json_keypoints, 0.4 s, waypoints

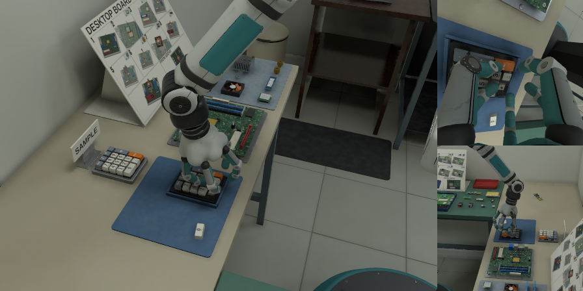R 546 202 49, -21 -23 -95, -90 41 10, 53, tips 0 -34 146, 33 -10 146, 20 28 146, -20 28 147, -28 -9 144. Camera 206 845 749, 36 -68 -64, -87 -49 3
{"arm": {"points": [571.3, 230.3, 163.1, 579.3, 187.3, 45.6, 513.5, 217.4, 52.6], "thumb": [0.0, -34.2, 146.1], "index": [32.5, -10.4, 146.5], "middle": [20.1, 27.9, 146.5], "ring": [-20.2, 27.9, 146.6], "little": [-27.5, -8.7, 144.0]}}

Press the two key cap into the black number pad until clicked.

{"arm": {"points": [565.8, 238.9, 169.7, 576.0, 196.1, 51.8, 507.9, 228.7, 58.4], "thumb": [0.0, -36.2, 147.1], "index": [34.5, -11.4, 146.5], "middle": [21.2, 28.9, 146.5], "ring": [-21.2, 28.9, 146.6], "little": [-43.3, -14.3, 149.8]}}
